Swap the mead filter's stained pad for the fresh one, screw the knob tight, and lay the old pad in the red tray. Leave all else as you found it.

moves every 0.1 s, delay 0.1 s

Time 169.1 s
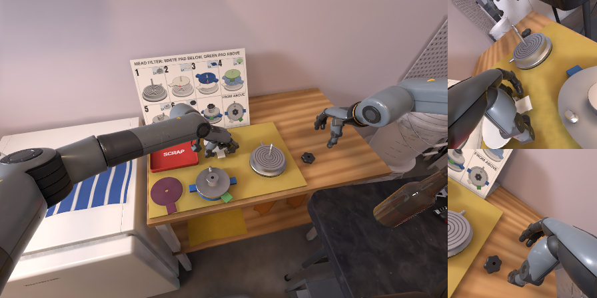C550 R583622367500600500492500600063t517507624i527587625m506587625r487540566e616528275 L497649369500600500407500463027t518484607i527424609m506457575r487460567e419577296 E495550

hold
L500500500t500494500i500506500
Lt500489500i499511500
Lt500489500i499512500
Lt500492500i499511500
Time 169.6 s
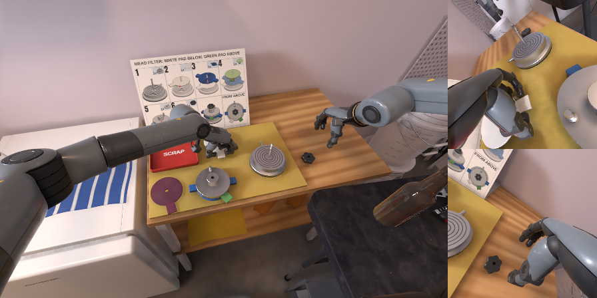C550 R583622367500600500492500600063t517507624i527587625m506587625r487540566e616528275 L497649369500600500407500463012t518474608i526435609m506457575r487460567e419577296 E495550

Lt500497500i500503500
Lt500504499i500502498m500500499r500500499
Lt501502498i500503497m500500497r500500497
Lt500498498i499507497
L500499500t500495499i499507498m500500497r500500497
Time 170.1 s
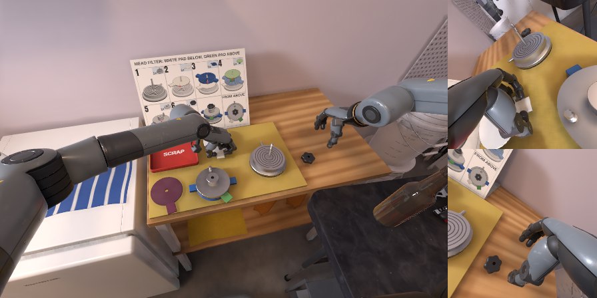C550 R583622367500600500492500600063t517507624i527587625m506587625r487540566e616528275 L497649369500600500407500463013t518476607i525437608m506457572r487460564e419577296 E495550

L500496500t500494499m500500497r500500497
L500490500t500494498i499508497m500500497r500500497
L500483500i499509496m500500497r500500497
L501475499500501500500t501494497i499510495m500500497r500500497
L505469497500502500500
